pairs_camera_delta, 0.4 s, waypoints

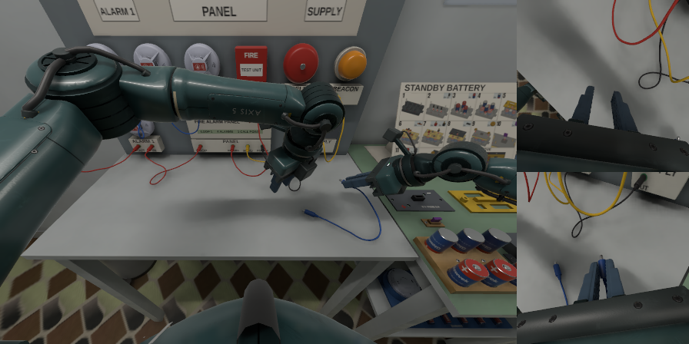R 251 28 491, -50 22 84, 71 -44 54, 11. L 54 28 435, -18 59 78, 79 -39 48, 28. Base. Head 0 40. Camera 412, 0 -77 -64

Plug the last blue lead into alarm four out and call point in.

R: position x=+0 y=+0 z=+0 rotation rx=-0.1 ry=-0.1 rz=-0.1 grip=-11 | L: position x=+99 y=+32 z=+6 rotation rx=-10.8 ry=-6.2 rz=-21.0 | base forward=+0 left=+0 turn_left=+0.0
